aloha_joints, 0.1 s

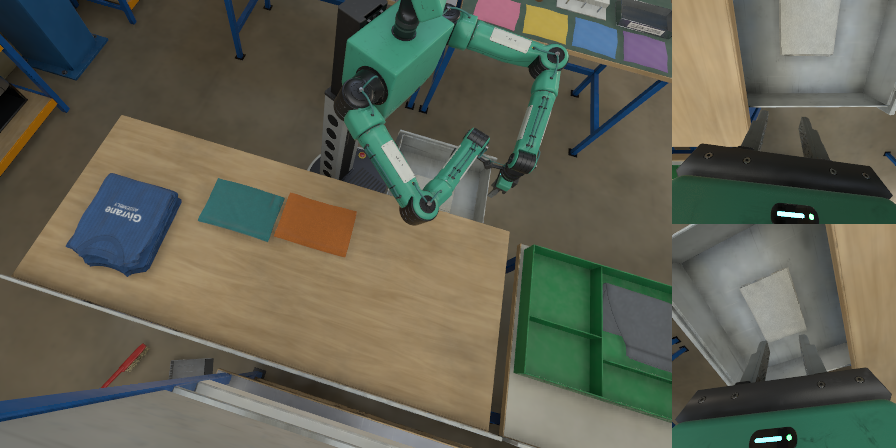R joints 73 16 -93 110 72 -89 80, 439 31 920, 0 -1 -100, 25 -97 1, 41. L joints 92 22 -111 89 92 -69 -99, 612 71 923, 1 0 -100, -25 97 0, 43. Torso joints 697. Base. Camera 501 -906 2123, -20 32 -93, 74 67 8
[1.602, 0.380, -1.935, 1.552, 1.599, -1.212, -1.724, 0.39, 1.281, 0.274, -1.617, 1.912, 1.263, -1.553, 1.399, 0.37, 0.697, 0.000, 0.000, 0.000]

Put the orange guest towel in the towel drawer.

[1.602, 0.380, -1.935, 1.552, 1.599, -1.213, -1.724, 0.39, 1.281, 0.275, -1.617, 1.913, 1.262, -1.553, 1.399, 0.37, 0.697, 0.000, 0.000, -0.058]
